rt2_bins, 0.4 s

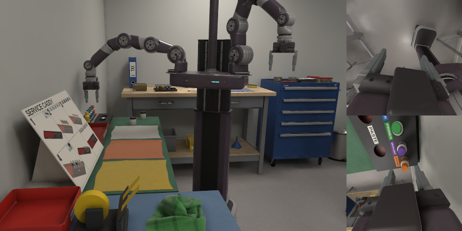R 198 -713 119, 0 0 -100, 46 -89 0, 54. L 201 402 355, 0 1 -100, -1 -100 -1, 94. Base. Camera 1664 392 431, -91 -34 -22, -35 94 1

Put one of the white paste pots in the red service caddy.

0 120 146 136 128 128 128 108 128 128 128 128 128 128 0 128 128 128
